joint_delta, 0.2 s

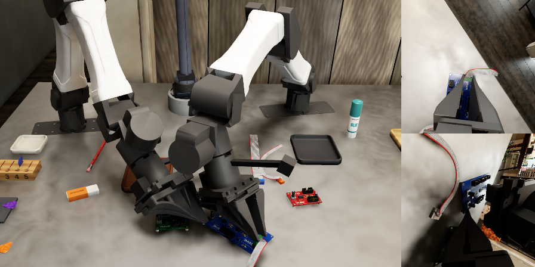R joints 26 23 128 -26 83 73, 467 -32 16, 68 46 -57, 34 49 80, 0. L joints 39 53 56 61 115 -108, 542 50 37, 39 23 -89, 57 -82 4, 16. Camera 1047 -132 550, -85 14 -52, 16 99 0

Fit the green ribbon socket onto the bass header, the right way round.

R500500500500498500500 L497487528474498480490
